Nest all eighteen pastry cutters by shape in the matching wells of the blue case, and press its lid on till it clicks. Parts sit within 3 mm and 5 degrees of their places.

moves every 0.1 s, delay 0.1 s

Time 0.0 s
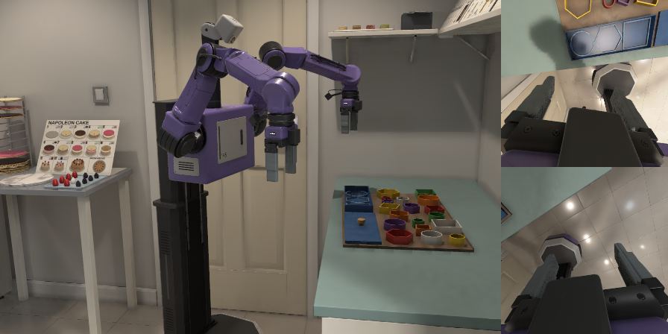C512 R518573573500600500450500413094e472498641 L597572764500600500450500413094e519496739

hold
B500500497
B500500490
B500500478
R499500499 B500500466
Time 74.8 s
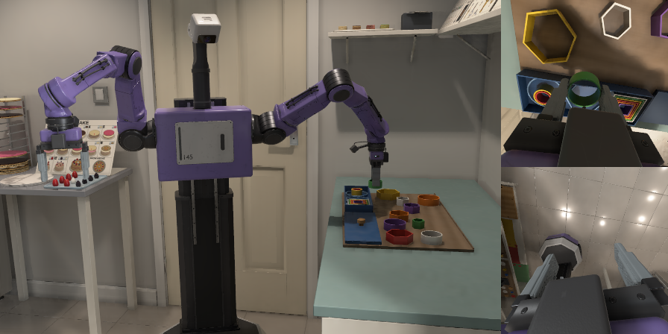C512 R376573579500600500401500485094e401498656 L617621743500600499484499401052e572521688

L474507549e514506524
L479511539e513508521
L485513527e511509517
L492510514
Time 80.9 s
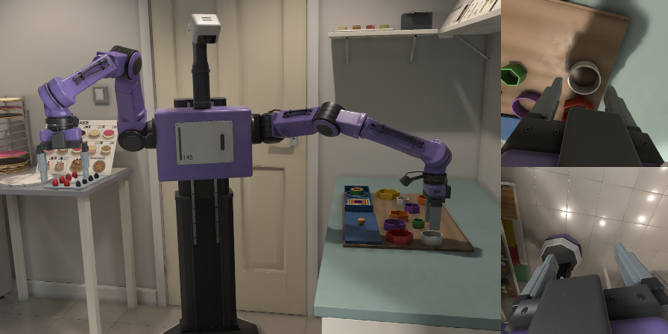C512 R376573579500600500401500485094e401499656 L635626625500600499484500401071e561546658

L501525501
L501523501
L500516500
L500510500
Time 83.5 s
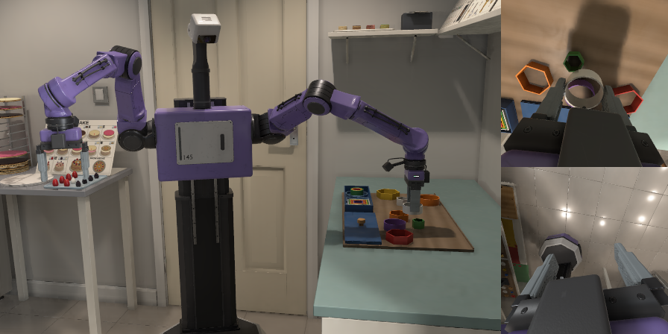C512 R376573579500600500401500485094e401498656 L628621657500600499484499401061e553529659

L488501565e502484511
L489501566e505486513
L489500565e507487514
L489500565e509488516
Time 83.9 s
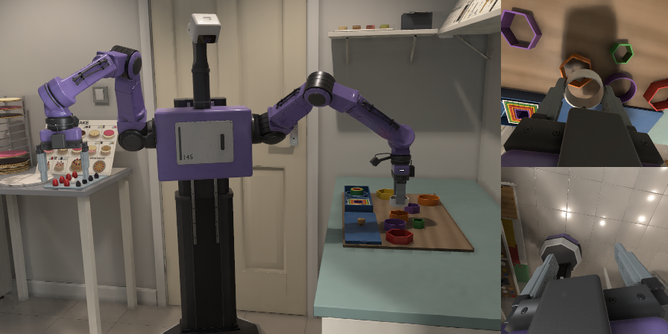C512 R376573579500600500401500485094e401498656 L624621680500600499484499401061e553523663

L488500565e511490517
L488501565e513492518
L488500565e515493519
L488500564500501500500e517495521
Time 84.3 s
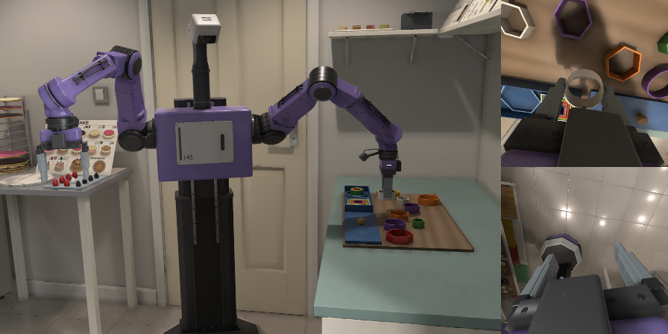C512 R376573579500600500401500485094e401499656 L619621703500600499484499401061e557519669

L488500565e518497522
L489500564
L488499565
L489500564
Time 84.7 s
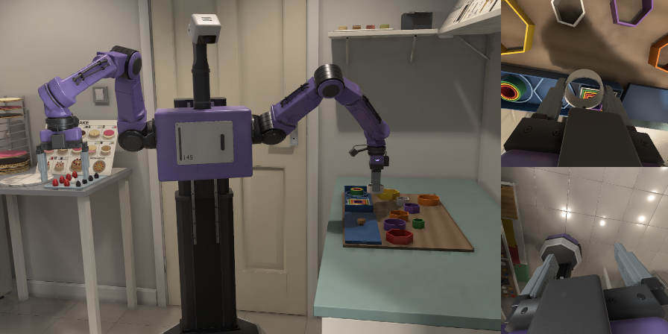C512 R376573579500600500401500485094e401499656 L614621725500600498483499401061e563517678

L488500565e522504529
L488501564e523508529
L489503562
L490506557
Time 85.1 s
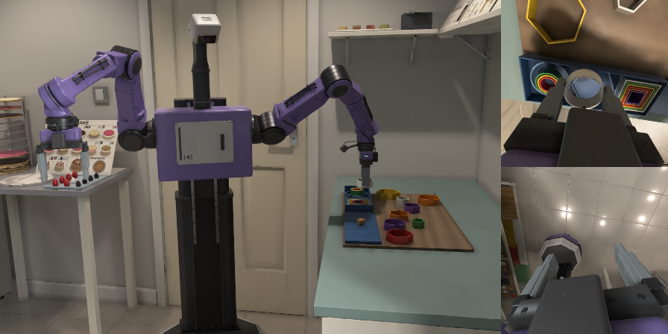C512 R376573579500600500401500485094e401498656 L609621748500600498483498401061e570518689

L492511546
L494513532
L497510517
hold
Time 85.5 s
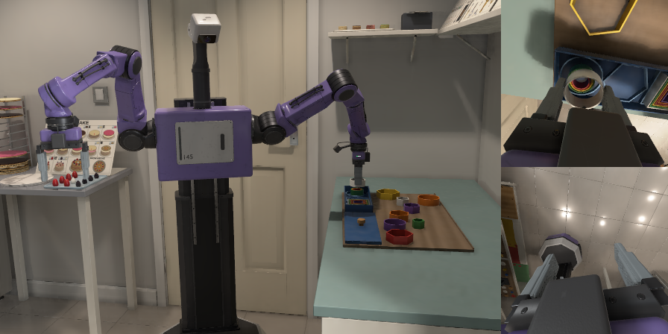C512 R376573579500600500401500485094e401498656 L606625763500600499483499401061e577522700

hold
L500500500
hold
L500501500
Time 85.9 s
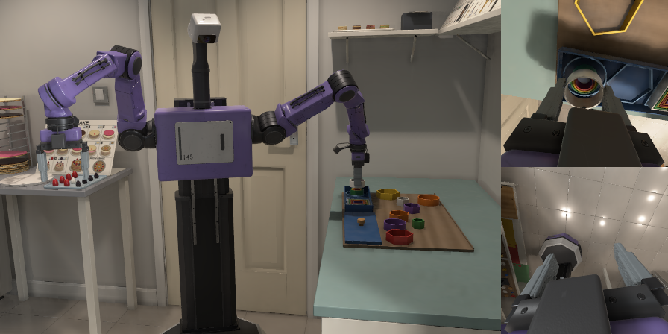C512 R376573579500600500401500485094e401498656 L606625764500600499483499401061e578523701

L500504500
L499508499
L499513500
L499515500
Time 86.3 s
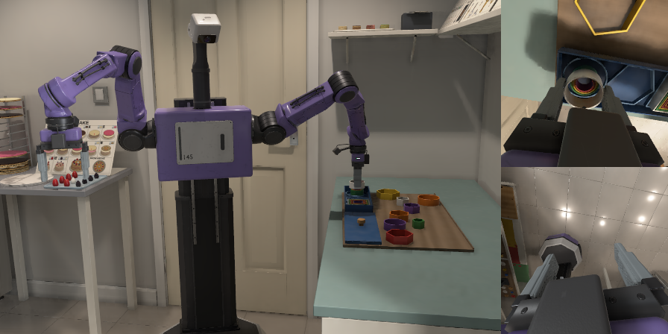C512 R376573579500600500401500485094e401498656 L606627764500600499483499401061e578523701

L500517500
L500517500
L500514500
L499510500
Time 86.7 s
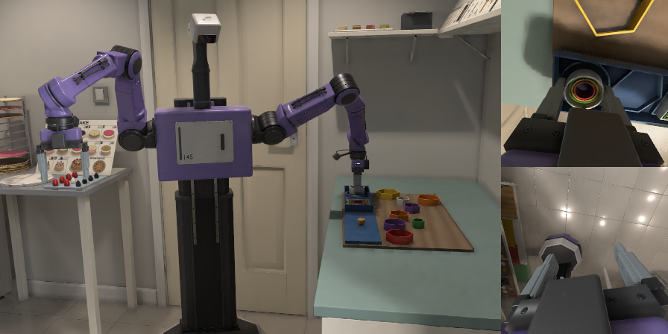C512 R376573579500600500401500485094e401498656 L606633764500600499483499401061e580526703

hold
hold
L500501500
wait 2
L500501500500500500510
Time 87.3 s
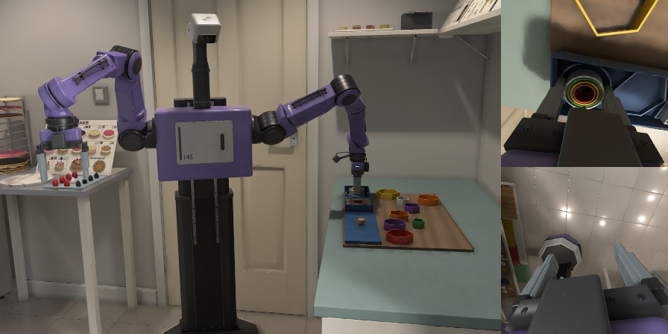C512 R376573579500600500401500485094e401498656 L605635764500600499483499401061e580527704

L500501500500500500505
hold
hold
L500491500
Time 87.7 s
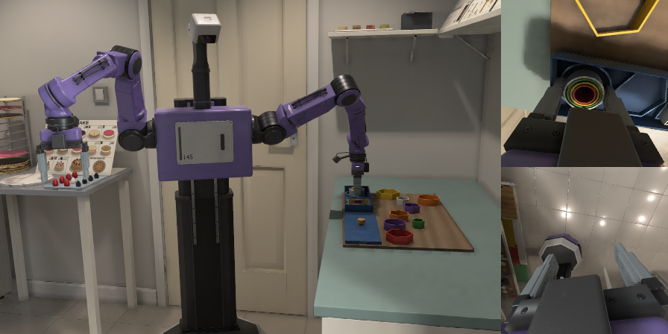C512 R376573579500600500401500485094e401498656 L605635764500600499483499401066e581527704

L500478500e494493490
L500470498500499500500
L500474493500498500500
L501483481
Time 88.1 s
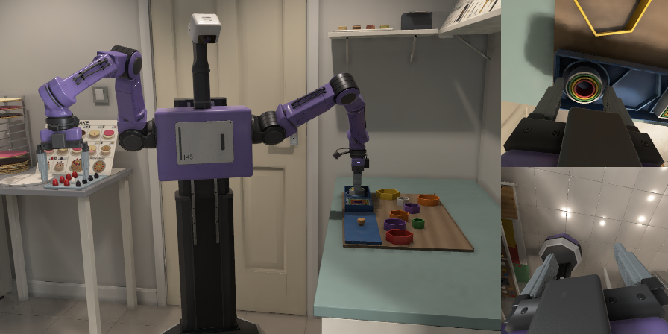C512 R376573579500600500401500485094e401498656 L606629764500600500483500401066e579525701

L502490466500498500500
L503495451500498500513
L503497441
L503499436e476491465
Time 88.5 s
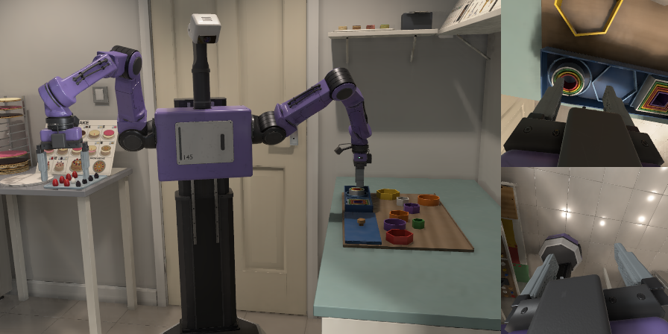C512 R376573579500600500401500485094e401498656 L606624754501600500486500401078e574520694

L504499435500499501500e475493465
L504500435e475496466
L504500435e474496470
L504501435499499500500e474498472
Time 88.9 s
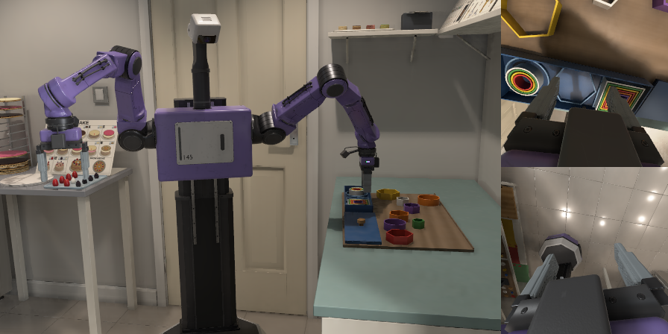C512 R376573579500600500401500485094e401498656 L609624731500600500487500401079e566517681

L503500435499498500500e475499474
L504500435e475501475
L504499435e477503477
L504500435499499500500e478505479
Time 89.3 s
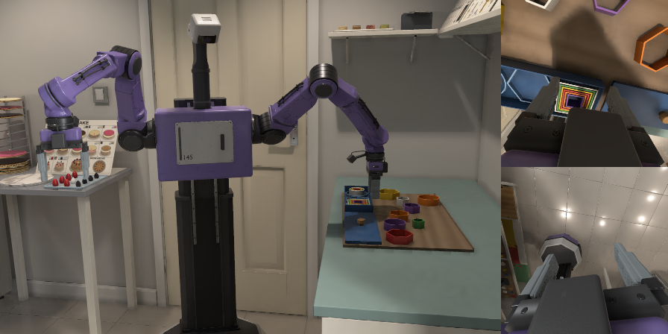C512 R376573579500600500401500485094e401498656 L610624708500600500489500401079e557517671

L504499435e479506480
L504500435e481508482
L504500435500499500500e483509483
L504500436e486510485
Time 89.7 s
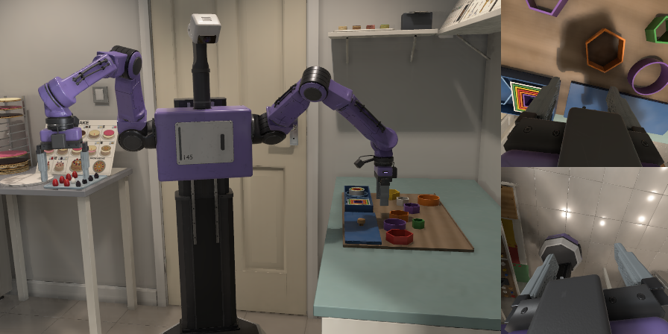C512 R376573579500600500401500485094e401498656 L613624686500600500490500400079e549519663

L504500438499498500500e489511486
L503501446499499500500
L502504458499499500500
L501505473
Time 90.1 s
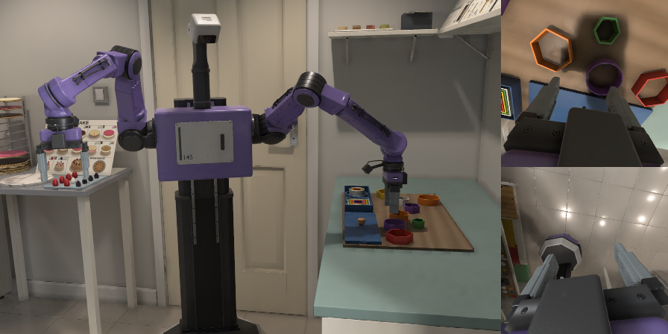C512 R376573579500600500401500485094e401498656 L615624664500600500492500400079e545523658

L501504487
hold
hold
hold
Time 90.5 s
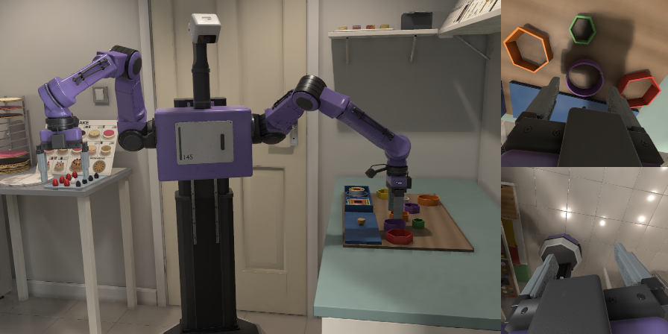C512 R376573579500600500401500485094e401498656 L615626657500600500493500400079e545525656

L500509500
L500519500
L500525500
L501522500
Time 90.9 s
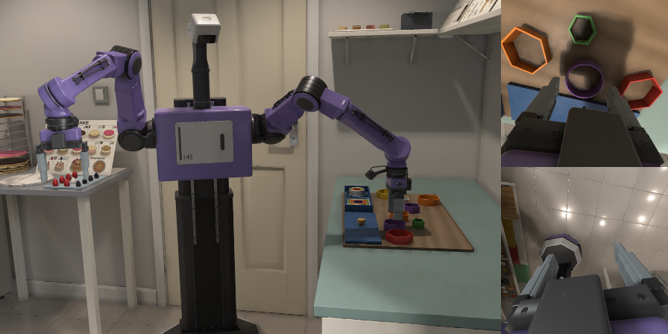C512 R376573579500600500401500485094e401498656 L615628657500600500492500400079e546526656

L500516500e503511496
L500510500
hold
L500502500500500500484
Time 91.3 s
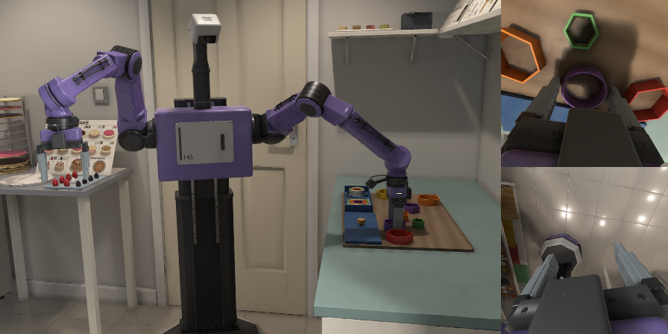C512 R376573579500600500401500485094e401498656 L615635657500600500492500400079e548530655

L500502500
hold
hold
hold
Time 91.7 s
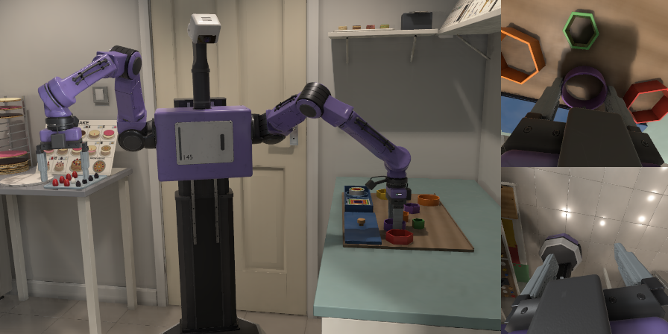C512 R376573579500600500401500485094e401498656 L615636657500600500492500400070e548531655

L500502500500500500492
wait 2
L500488500500500500490
L500474501
L500462504500498500500
L498461512500496500500
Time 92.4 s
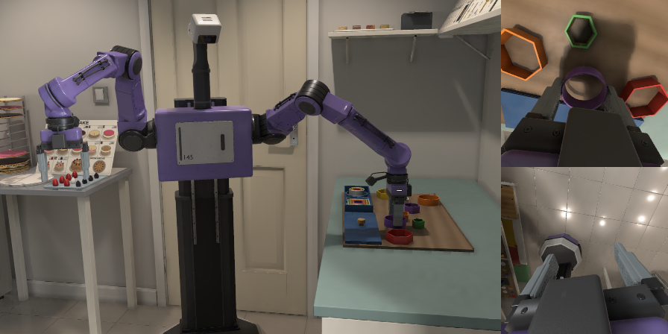C512 R376573579500600500401500485094e401498656 L616631657500600500492500400070e547529655

L498470527500493500500e492482507
L497482542500492500500
L497493556500491501500
L496498562500491501500
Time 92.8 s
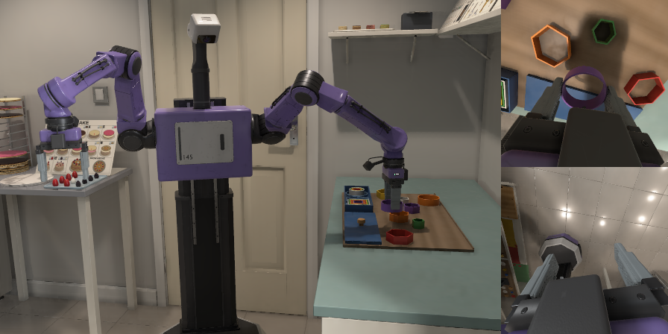C512 R376573579500600500401500485094e401498656 L614621667501600499500499400070e544521658

L496500566501490500500e513491514
L496500566501490500500e514494513
L496500566501489500500e517496514
L496500566500490500500e520496517
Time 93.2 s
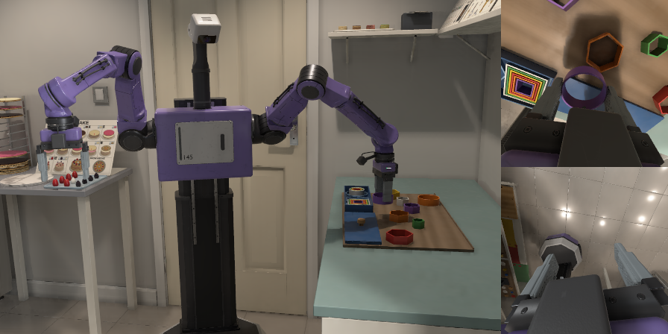C512 R376573579500600500401500485094e401498656 L612620689500600499512499401070e548517664

L496500566501490500500
L496500566501490500500
L496500566501490500500
L495500566500490500500e527502524
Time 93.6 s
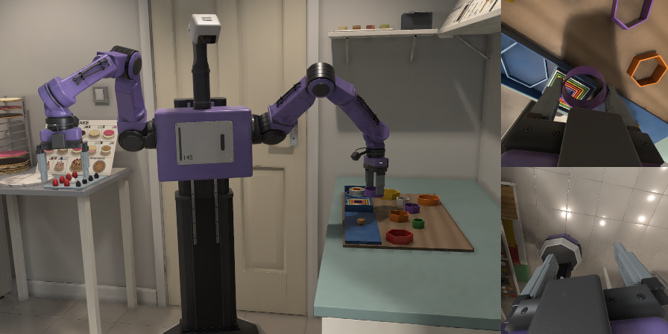C512 R376573579500600500401500485094e401499656 L610620713500600499525499403070e555516671

L495500566500490500500
L496500566501489500500
L496500565501490500500
L496501565501490500500e527510532
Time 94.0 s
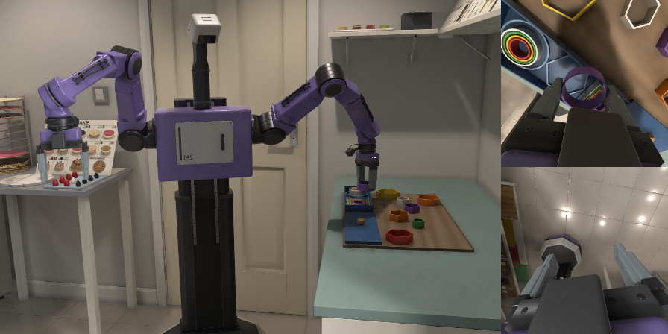C512 R376573579500600500401500485094e401498656 L608621736500600499537499407070e565517681

L496503563500490499500e527513533
L496506559501491500500
L497510547501492500500
L498513533501494500500
